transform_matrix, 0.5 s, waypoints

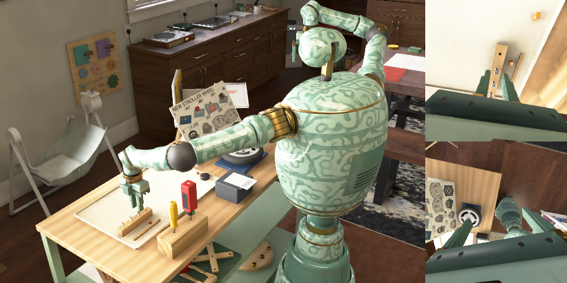R 408 -300 449, 0 0 -100, -74 -67 0, 110. L 377 605 78, 0 1 -100, -96 -29 0, 25. Base. Camera -869 1116 1050, 72 -50 -47, -58 -81 -3
right matrix: 0.669 -0.744 0.001 0.408 -0.744 -0.669 0.001 -0.300 0.000 -0.001 -1.000 0.449; gripper: 0.110
left matrix: 0.293 -0.956 -0.002 0.377 -0.956 -0.293 0.010 0.605 -0.010 -0.001 -1.000 0.078; gripper: 0.025
base: 0.000 0.000 0.000

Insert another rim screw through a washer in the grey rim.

right matrix: 0.669 -0.743 -0.002 0.408 -0.743 -0.669 -0.002 -0.300 0.000 0.003 -1.000 0.449
left matrix: 0.295 -0.955 0.010 0.377 -0.955 -0.295 0.014 0.604 -0.010 -0.014 -1.000 0.059
base: 0.000 0.000 0.001
